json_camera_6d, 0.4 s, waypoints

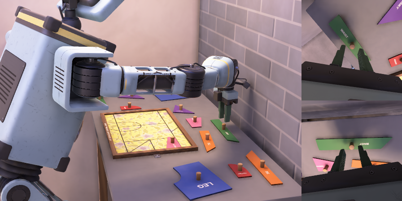R 296 67 1753, 1 94 33, 37 30 -88, 34. L -252 -59 2122, 0 94 33, 84 18 -52, 34. Base. Camera 696, 0 -95 -33
{"right": {"position": [0.296, 0.067, 1.753], "rotation": [0.929, -0.128, 0.347, 0.370, 0.304, -0.878], "gripper": 0.034}, "left": {"position": [-0.252, -0.059, 2.122], "rotation": [0.549, -0.277, 0.789, 0.836, 0.180, -0.519], "gripper": 0.034}, "base": [0.000, 0.000, 0.000]}

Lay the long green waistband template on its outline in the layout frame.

{"right": {"position": [0.296, 0.100, 1.765], "rotation": [0.929, -0.127, 0.348, 0.370, 0.304, -0.878], "gripper": 0.034}, "left": {"position": [-0.252, -0.059, 2.122], "rotation": [0.549, -0.277, 0.788, 0.836, 0.180, -0.519], "gripper": 0.034}, "base": [0.000, 0.000, 0.000]}
